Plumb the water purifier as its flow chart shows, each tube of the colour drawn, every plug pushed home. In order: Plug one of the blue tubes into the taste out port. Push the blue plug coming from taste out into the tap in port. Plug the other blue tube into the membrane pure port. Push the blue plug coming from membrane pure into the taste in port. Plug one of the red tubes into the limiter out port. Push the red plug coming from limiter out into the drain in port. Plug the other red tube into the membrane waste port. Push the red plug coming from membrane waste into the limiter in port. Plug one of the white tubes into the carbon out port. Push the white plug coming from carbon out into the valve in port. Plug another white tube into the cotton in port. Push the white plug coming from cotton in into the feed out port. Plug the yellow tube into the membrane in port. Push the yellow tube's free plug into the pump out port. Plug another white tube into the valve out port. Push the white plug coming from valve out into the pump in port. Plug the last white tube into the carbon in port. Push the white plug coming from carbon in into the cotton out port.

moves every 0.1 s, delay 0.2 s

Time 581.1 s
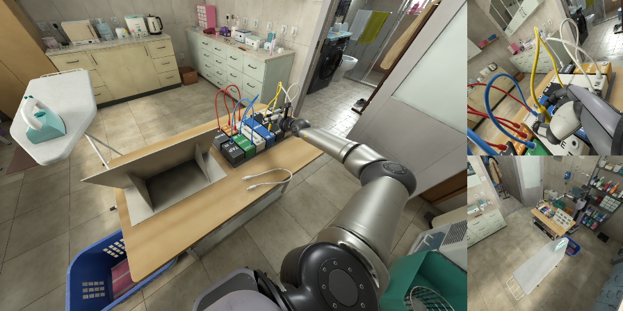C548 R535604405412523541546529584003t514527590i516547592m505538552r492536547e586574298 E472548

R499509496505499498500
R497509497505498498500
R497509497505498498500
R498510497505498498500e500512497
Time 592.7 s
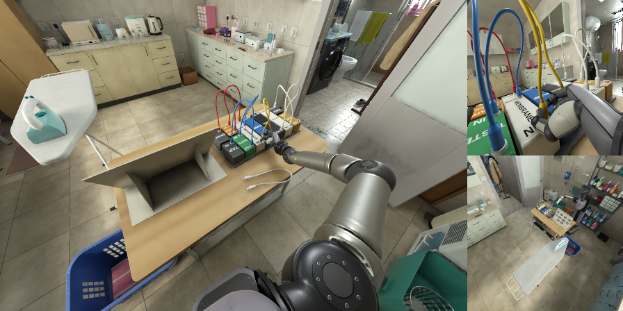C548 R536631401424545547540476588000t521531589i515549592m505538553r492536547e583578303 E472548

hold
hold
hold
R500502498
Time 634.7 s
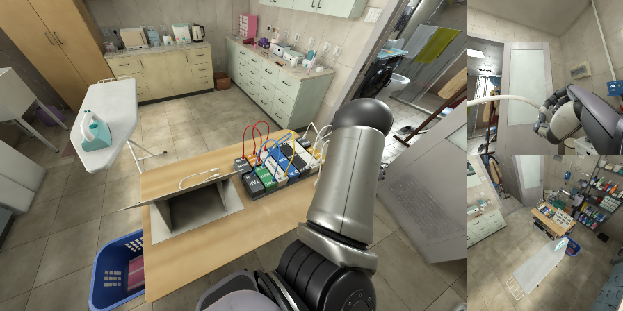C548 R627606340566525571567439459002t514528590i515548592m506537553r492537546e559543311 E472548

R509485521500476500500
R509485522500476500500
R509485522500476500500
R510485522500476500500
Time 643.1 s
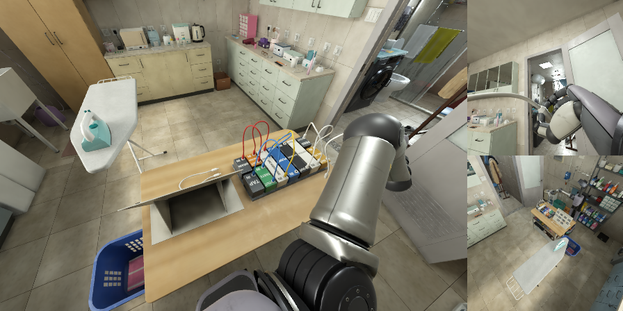C548 R636591363493522597575437519003t515527590i515547591m506537553r492537546e568549309 E472548

hold
hold
hold
hold
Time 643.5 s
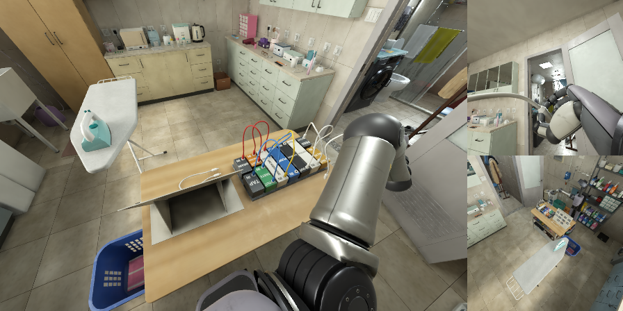C548 R636591363493522597575437519003t515527590i515547591m506537553r492537546e568549309 E472548

hold
hold
hold
hold
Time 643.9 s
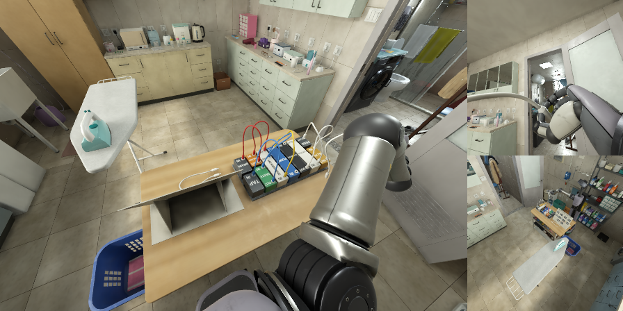C548 R636591363493522597575437519003t515527590i515547591m506537553r492537546e568549309 E472548

hold
R499500499
R499505499e502506499
R499512499e501514499
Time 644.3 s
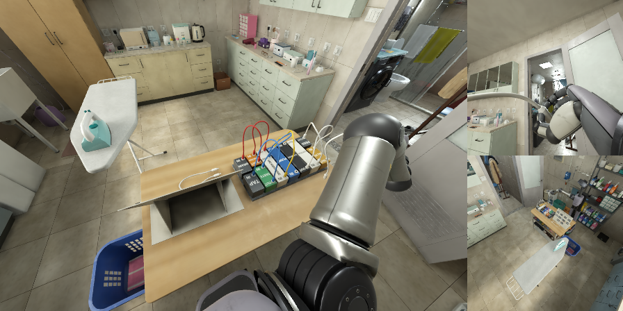C548 R636591363493522597575437519003t515527590i515547591m506537553r492537546e568549309 E472548

R499521500e501522499
R499528500e502528499
R499532500e503531499
R499532499e503531500
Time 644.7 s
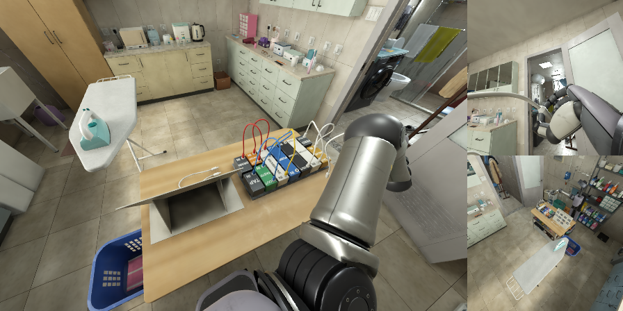C548 R636591363494522597575437519003t515527590i515547591m506537553r492537546e569549309 E472548

R499526499t504518491i503485490e501528500
R499524499e500526500
R499524499e500526500
R499524500e501526500
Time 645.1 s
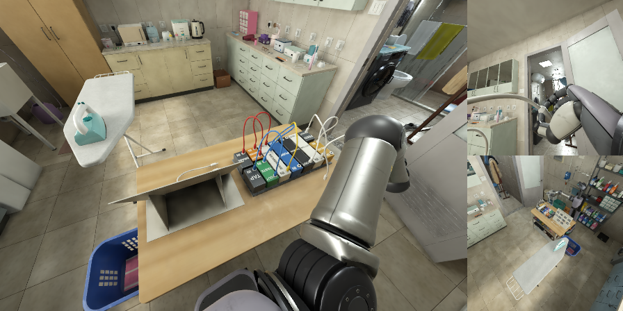C548 R636593363493522597575437519003t515527590i516547591m506537553r492537546e569550308 E472548

R499523500e501525500
R499518500e499522500
Re498515500
hold
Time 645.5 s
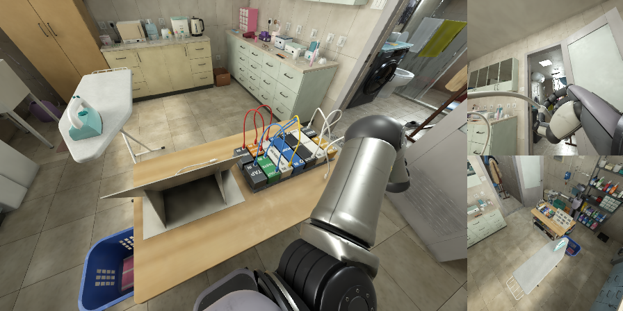C548 R636593363493522597575437519002t515528590i516548592m506537553r492537546e569550309 E472548

hold
hold
R499500499
hold
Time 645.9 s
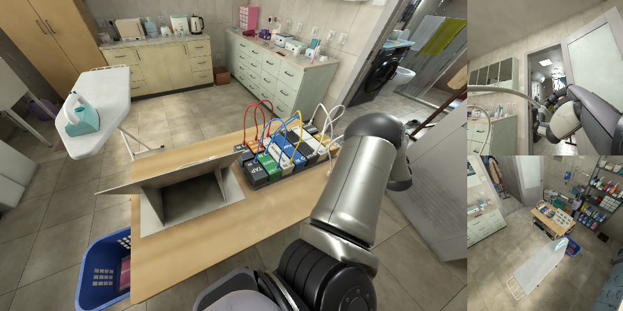C548 R636591363493522597575437519002t515528590i516548592m506537553r492537546e568549309 E472548

hold
hold
hold
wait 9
R500501504499497500500
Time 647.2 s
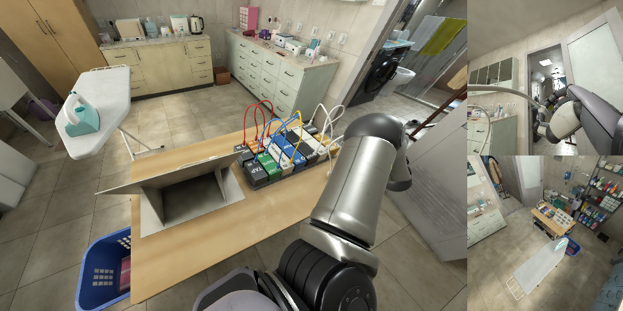C548 R636591363493522597575437519002t515528590i516548592m506537553r492537546e568549309 E472548

R501503510499494500500
R502507518498490501500
R503510523497488503500
R503512521496490507500
R502513515495495512500
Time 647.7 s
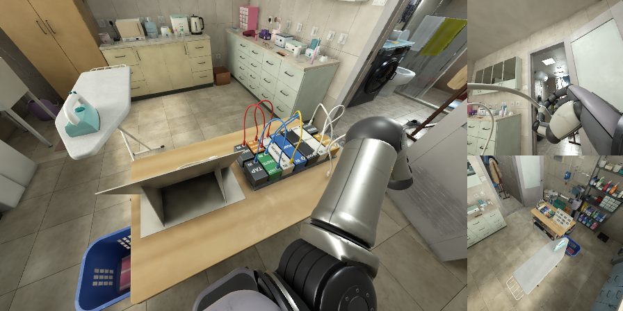C548 R637592366488523596574438525002t516528590i516548592m506537553r492537546e571552308 E472548

R500513509495500516500
R497515507495503519500
R495519510495505519500
R493524516495505518500
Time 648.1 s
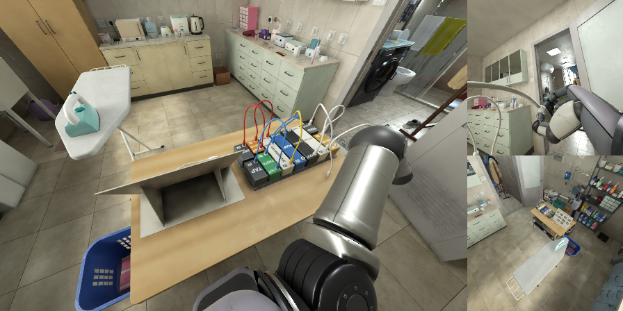C548 R637597372477526594579448534002t516528590i516548592m506537553r492537546e574555307 E472548

R491529522496505517500
R489532526496505517500
R488534528496505516500
R488533529495504516500
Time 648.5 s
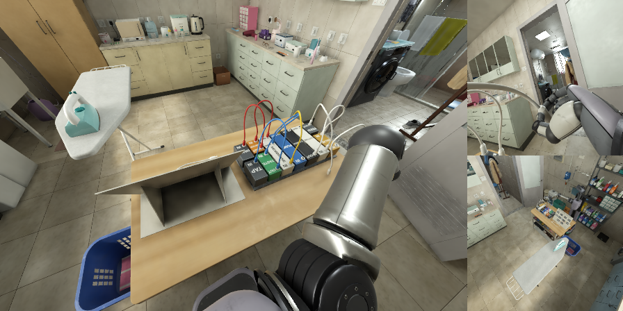C548 R635605378476526594589468531002t516528590i516548592m506537553r492537546e573556308 E472548

R488532528495504515500
R489530526496504514500
R491525520497504511500
R493517514498503508500
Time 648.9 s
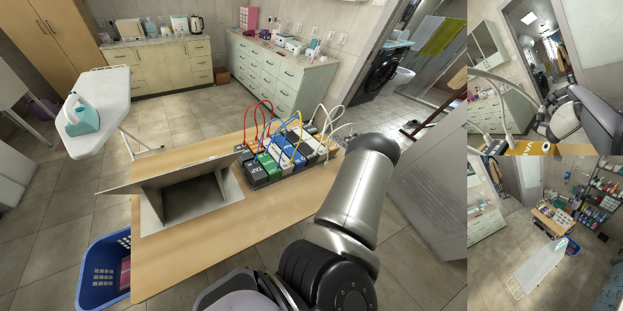C548 R632617388476526594595488528002t516528590i516548592m506537553r492537546e575561308 E472548

R496509507498501505500
hold
hold
hold
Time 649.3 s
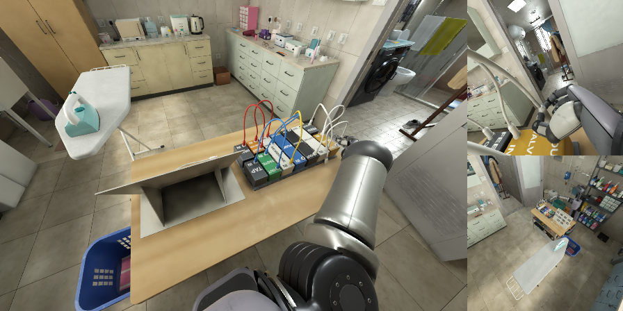C548 R629624393477526594597499524002t516528590i516548592m506537553r492537546e576567308 E472548

hold
hold
hold
R498498499
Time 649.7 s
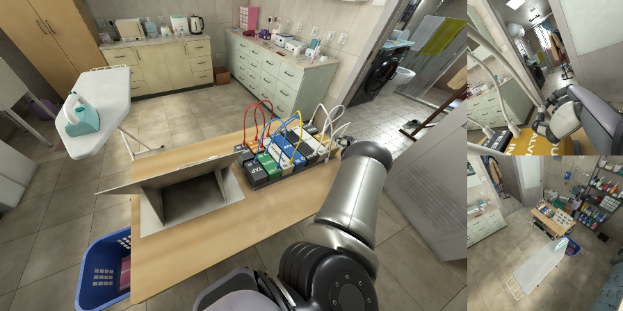C548 R629625394476526594597500525002t516528590i516548592m506537553r492537546e576567308 E472548

hold
hold
hold
hold
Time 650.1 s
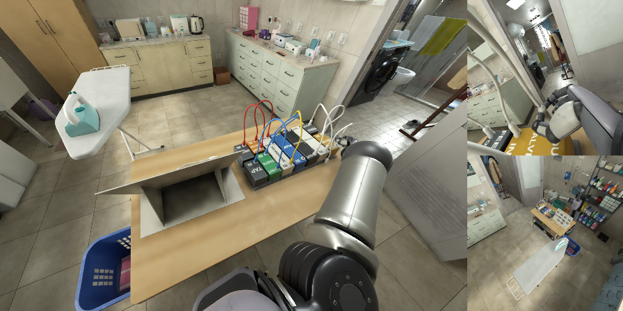C548 R629625394476526594597500525002t516528590i516548592m506537553r492537546e576567308 E472548

hold
hold
hold
hold
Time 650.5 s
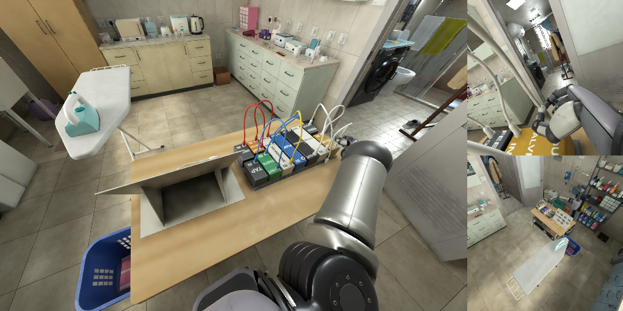C548 R629624394476526594597500525002t516528590i516548592m506537553r492537546e576567308 E472548

hold
hold
hold
hold
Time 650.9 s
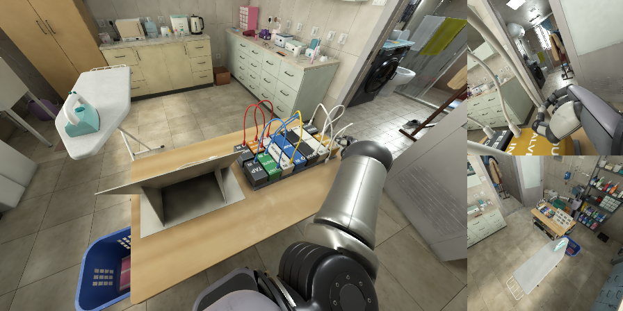C548 R629624394476526594597500525002t516528590i516548592m506537553r492537546e576567308 E472548

hold
hold
hold
hold
hold
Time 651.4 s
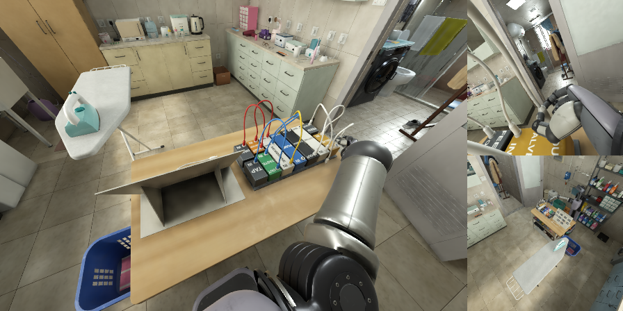C548 R629624394476526594597500525002t516528590i516548592m506537553r492537546e576567308 E472548

hold
hold
hold
hold
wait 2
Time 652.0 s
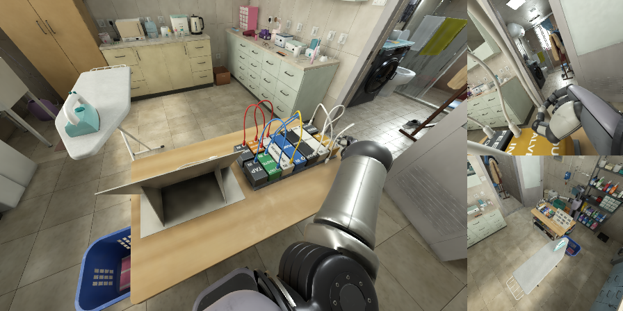C548 R629624394476526594597500525002t516528590i516548592m506537553r492537546e576567308 E472548

hold
hold
hold
Rt502517491i503484489
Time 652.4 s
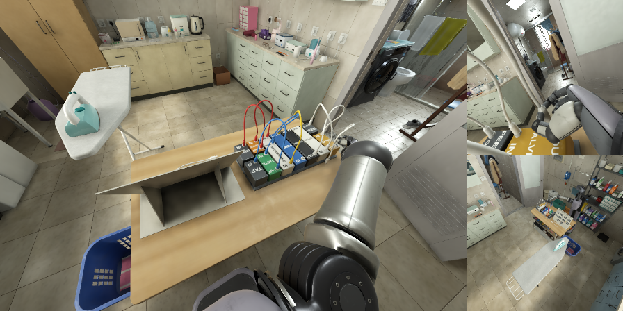C548 R629624394476526594597500525002t516528590i516548592m506537553r492537546e576567308 E472548

hold
hold
hold
hold
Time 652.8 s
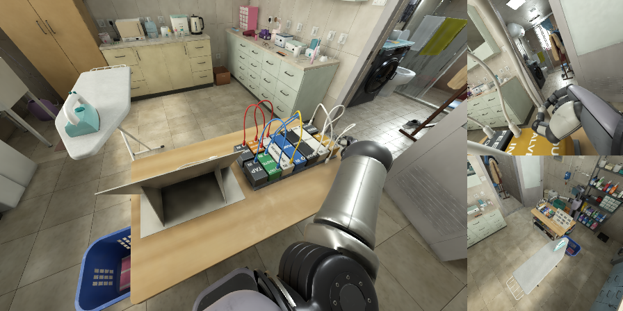C548 R629624394476526594597500525002t516528590i516548592m506537553r492537546e576567308 E472548

hold
hold
hold
hold
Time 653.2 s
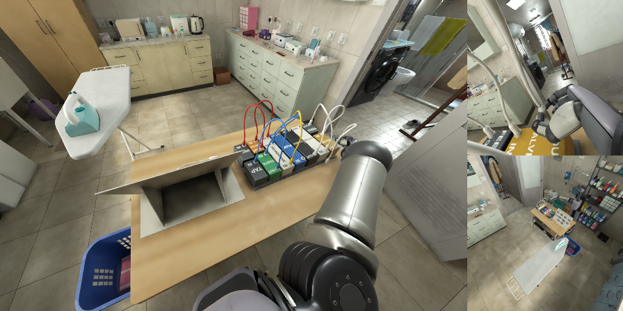C548 R629624394476526594597500525002t516528590i515548592m506537553r492537546e576567308 E472548

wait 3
R499504498502500498500
R500509497504500496500
R500512497504500495500
R501511497503500496500
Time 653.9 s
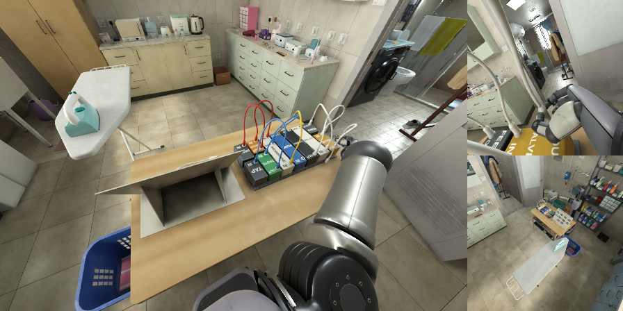C548 R629625394476526594597500525002t516528590i515548592m506537553r492537546e576567308 E472548

R500507498
R499505498501500499500
R499503499
hold
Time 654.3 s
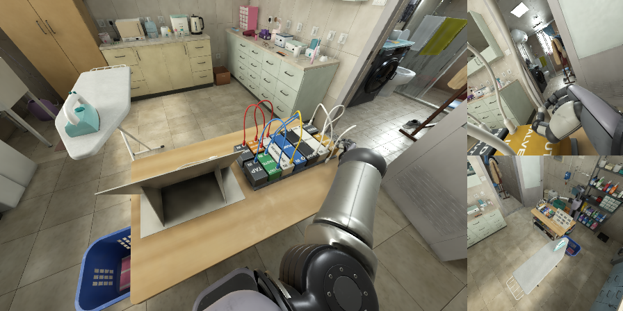C548 R629629393477523595597494525002t516528590i515548592m506537553r492537546e576573308 E472548

hold
hold
R499500499495500499500t501515492i504485489
R499500498491500498500t500513494i503487491
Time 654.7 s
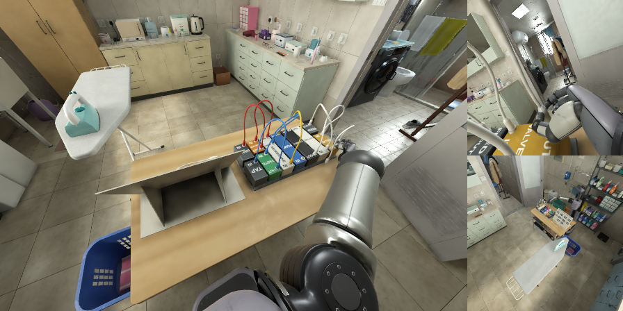C548 R630629393477523595597493525002t516528590i515548592m506537553r492537546e577574308 E472548

R498500498486500497500t500511495i503488492
R499500498485500497500t500510496i502489493
R499500498484500497500t500509496i502489493
R500500498486500497500i501490493
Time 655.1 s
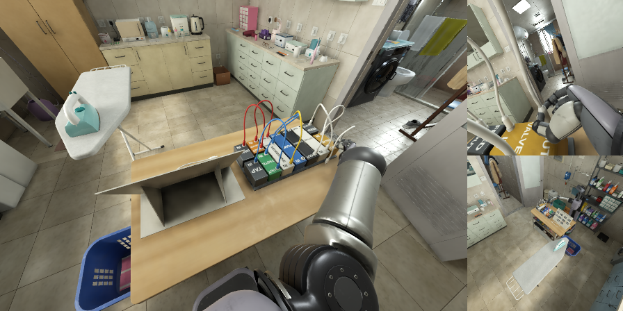C548 R629629393478530593597493525003t516528590i515548592m506537553r492537546e576571309 E472548

Rt500509496
R501499499495501498500i496492494
Rt501509496
Ri497493496
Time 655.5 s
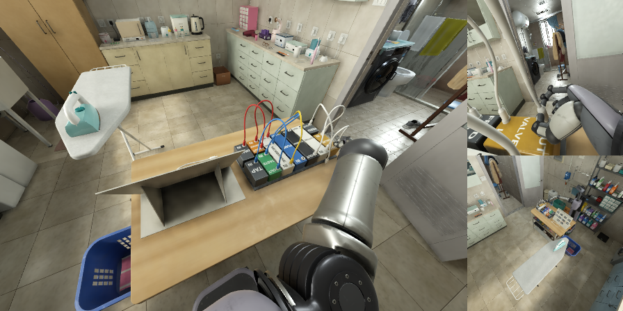C548 R630630392479546586596495526003t515526591i522546591m506537553r492537546e574566310 E472548

R500500499500500500500
hold
Ri501492496
hold
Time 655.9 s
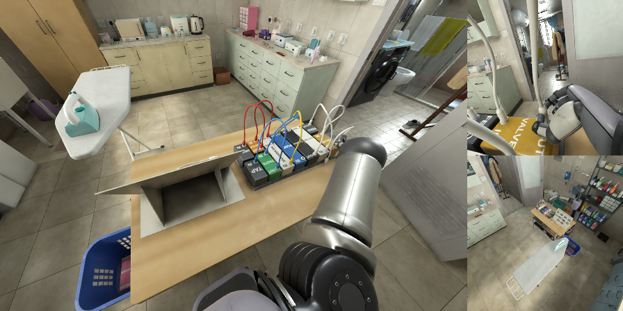C548 R630630392480547586596494526004t515526590i516548591m506537553r492537546e573566310 E472548

hold
hold
hold
R498502500500500498500t502512495i502490494m500500501r500499501
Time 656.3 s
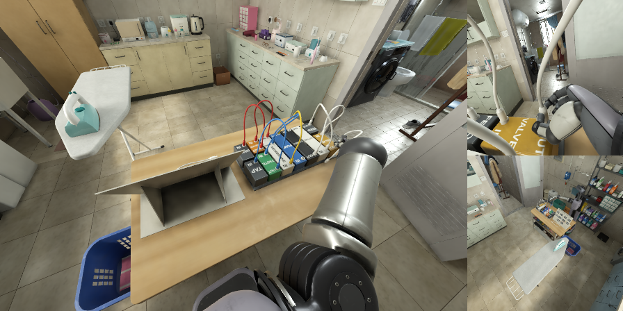C548 R630630392480547586596494526004t515526590i515548591m506537553r492537546e573566310 E472548

R498504501501500496500t503519490i504483489
R498505501501500495500t504526483i506478482
R499506500501500494500i506477481
R499506498501500494500
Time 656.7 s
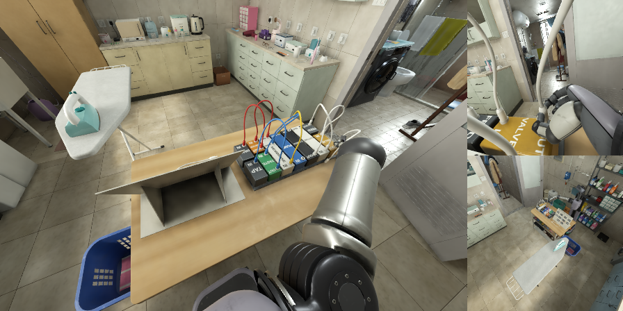C548 R630630393481547586596492526003t516527590i515548591m506537553r492536547e573566310 E472548

R499506497501500495500m500500499r500501500
R499506497501500495500
R499507498501500496500
R499507499500500496500
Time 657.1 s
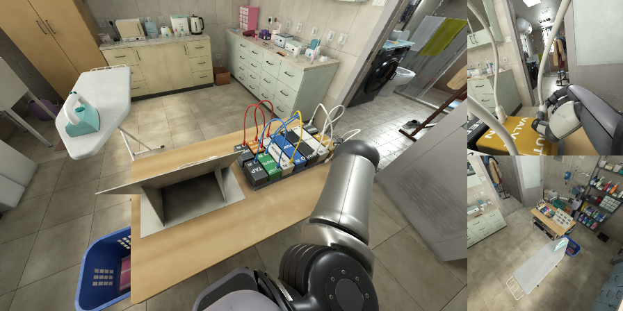C548 R630631393484546587595485526002t518529590i515549591m506537553r492536547e572569311 E472548

R499508500500500496500
R499509501500500496500
R498509501500500496500t499523485i506476480
R498509499500500496500
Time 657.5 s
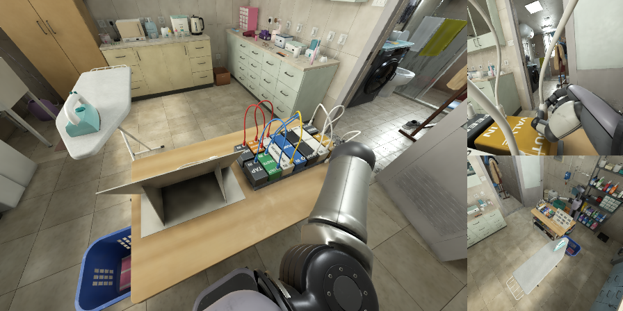C548 R630632393486546588594480526001t519530589i515549592m506537553r492537547e572571312 E472548

R499509499500501497500t497521487i506476479
R499510498500501498500
R500510498t499521485i506476481
R500510498499500499500
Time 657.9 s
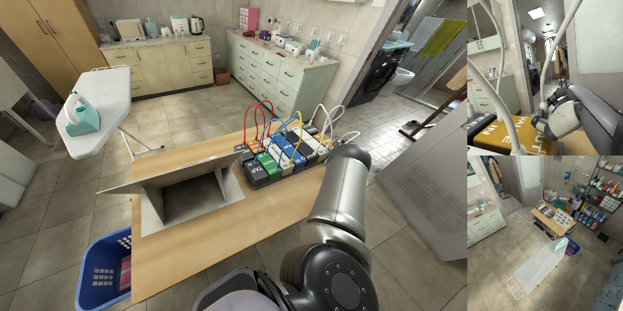C548 R630632394488545588593475526000t520531588i515549591m506537553r492537547e571573313 E472548

R501510498499500499500
R500509498499500498500
R499509498500501497500
R499508497500501496500
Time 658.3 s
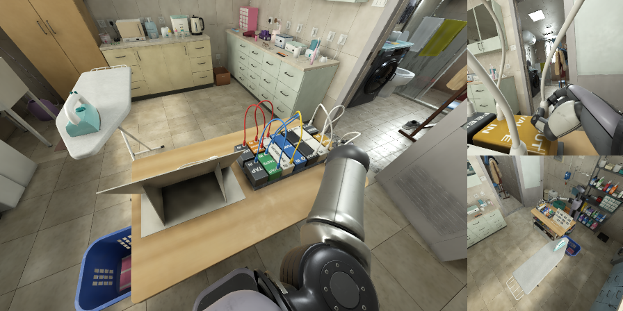C548 R630633394489545589593473525000t522532587i515549592m506537553r492537547e571574313 E472548

R499508497500501496500
hold
R499508497499500499500
hold
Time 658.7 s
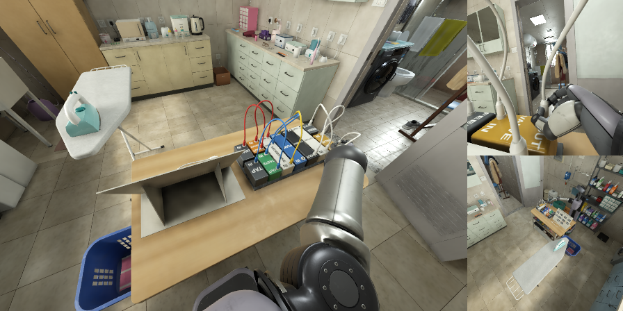C548 R630633393491544589592468525000t522533587i515550592m506537553r492537547e571575313 E472548

hold
hold
R499502498e498499502
R499498498500500500500t497515491i505479486e496496502
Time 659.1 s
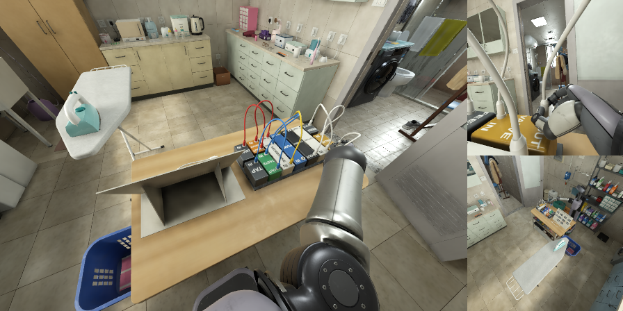C548 R630633393491544589591467525000t522534587i515550592m506537553r492537547e570575313 E472548

R498497499t499505497i502492496
Rt500499500i500501500
Rt500498500i500501500
Rt500497500i499502499
